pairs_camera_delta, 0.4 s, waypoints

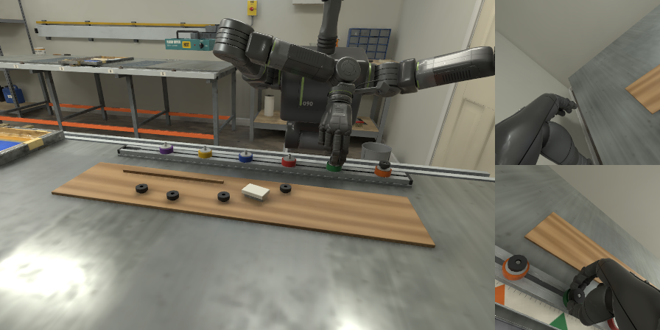R 238 -21 746, 0 90 43, -29 41 -87, 20, tips 16 33 124, 24 64 126, 6 72 126, -10 40 66, -21 39 59. L 563 -231 532, -2 91 42, 20 -41 89, 96, tips 15 12 123, 21 -106 124, 4 -106 125, -13 -107 122, -28 -104 102. Base. Camera 337, 2 -91 -42

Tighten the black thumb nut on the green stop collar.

R: position x=+0 y=+0 z=-1 rotation rx=+0.0 ry=+25.8 rz=+12.2 grip=-6 thumb thumb_x=+0 thumb_y=+7 thumb_z=-2 index index_x=+0 index_y=-5 index_z=-1 middle middle_x=+0 middle_y=-4 middle_z=-1 ring ring_x=+0 ring_y=+0 ring_z=+0 little little_x=+0 little_y=+0 little_z=-1 | L: position x=+0 y=+0 z=+0 | base forward=+0 left=+0 turn_left=+0.0
